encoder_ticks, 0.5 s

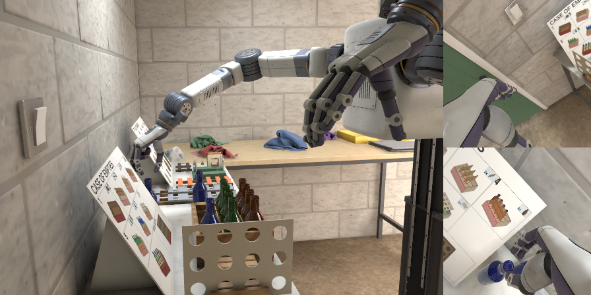R joints 93 50 -115 84 74 -32 31, 663 -285 181, 2 1 -100, 96 27 2, 31, tips 15 24 124, 24 70 126, 6 69 125, -10 40 66, -21 39 60. L joints 110 112 -84 134 -93 78 -157, 349 430 390, 0 0 -100, -100 0 0, 96, tips 15 12 123, 21 -106 124, 4 -106 125, -13 -107 122, -28 -104 102. Torso joints 795. Base. Camera 580 895 467, -12 -97 -19, -99 13 -2
3102,2614,735,3002,2895,1687,2404,31,15,24,124,24,70,126,6,69,125,-10,40,66,-21,39,60,3296,3322,1087,3575,992,2935,260,96,15,12,123,21,-106,124,4,-106,125,-13,-107,122,-28,-104,102,795,0,0,2048

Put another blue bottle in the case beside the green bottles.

3092,2608,732,2987,2894,1698,2405,31,15,23,124,24,71,126,6,69,125,-10,40,66,-21,39,60,3295,3322,1086,3575,991,2933,260,96,15,12,123,21,-106,124,4,-106,125,-13,-107,122,-28,-104,102,796,0,0,2048
